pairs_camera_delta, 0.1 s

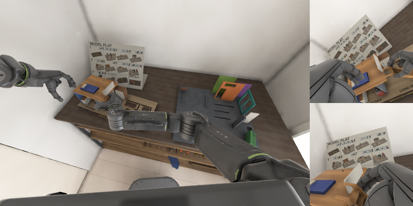R -253 -18 602, -76 2 64, 38 -80 47, 27, tips 12 19 104, 20 59 105, 5 59 105, -9 36 47, -18 35 42. L -332 -43 426, 0 61 79, -11 78 -61, 60, tips 13 -3 105, 20 -75 105, 5 -75 105, -8 -33 56, -18 -33 50. Base. Camera 640, 0 -61 -79

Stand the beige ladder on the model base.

R: position x=+0 y=+1 z=+2 rotation rx=-0.1 ry=+0.4 rz=+0.3 grip=-15 thumb thumb_x=+2 thumb_y=+17 thumb_z=-4 index index_x=-1 index_y=-10 index_z=-2 middle middle_x=-1 middle_y=-10 middle_z=-3 ring ring_x=+0 ring_y=-1 ring_z=+0 little little_x=+0 little_y=+0 little_z=+0 | L: position x=+0 y=+0 z=+0 grip=+1 thumb thumb_x=+0 thumb_y=+0 thumb_z=+0 index index_x=+0 index_y=+0 index_z=+0 middle middle_x=+0 middle_y=+1 middle_z=+0 ring ring_x=+0 ring_y=+0 ring_z=+0 little little_x=+0 little_y=+0 little_z=+1 | base forward=+0 left=+0 turn_left=+0.0
